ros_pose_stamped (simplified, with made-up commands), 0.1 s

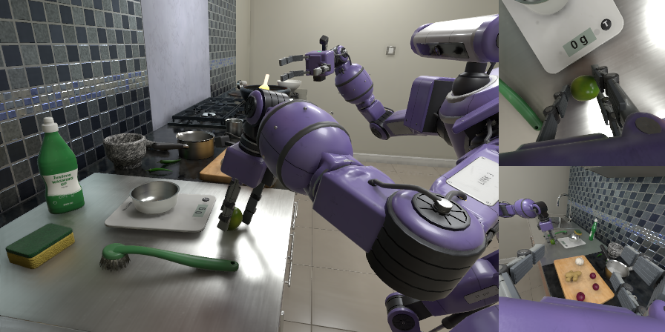R 536 -302 297, 52 83 -17, 84 -54 -3, 128. L 618 228 34, 30 -4 -95, -21 -98 -3, 49. Camera 453 816 382, 20 -91 -36, -98 -22 1
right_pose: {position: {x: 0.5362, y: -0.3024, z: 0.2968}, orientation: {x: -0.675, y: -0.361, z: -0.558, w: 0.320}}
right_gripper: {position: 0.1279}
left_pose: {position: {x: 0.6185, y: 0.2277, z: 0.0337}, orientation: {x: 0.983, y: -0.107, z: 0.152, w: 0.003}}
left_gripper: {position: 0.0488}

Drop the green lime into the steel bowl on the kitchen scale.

left_pose: {position: {x: 0.6185, y: 0.2277, z: 0.0337}, orientation: {x: 0.982, y: -0.107, z: 0.153, w: 0.004}}
left_gripper: {position: 0.0471}
